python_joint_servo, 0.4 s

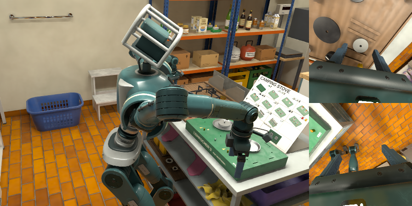R joints -23 130 23 115 -58 71 -144, 389 -304 1036, 0 0 -100, 0 -100 0, 110. L joints 74 121 -97 87 100 -69 -84, 133 686 877, 0 0 -100, -75 -66 0, 69. Torso joints 374. Base. Camera 144 -1110 1662, -6 89 -45, 100 9 4
right.servo_j([-0.401, 2.274, 0.408, 2.015, -1.008, 1.237, -2.508])
right.gripper.move(0.110)
left.servo_j([1.284, 2.103, -1.692, 1.525, 1.742, -1.213, -1.471])
left.gripper.move(0.069)
torso.move(0.374)
base.move(0.000, 0.000, 0.000)

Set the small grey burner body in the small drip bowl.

right.servo_j([-0.401, 2.275, 0.409, 2.014, -1.008, 1.237, -2.508])
left.servo_j([1.288, 2.092, -1.718, 1.519, 1.743, -1.190, -1.471])
left.gripper.move(0.055)
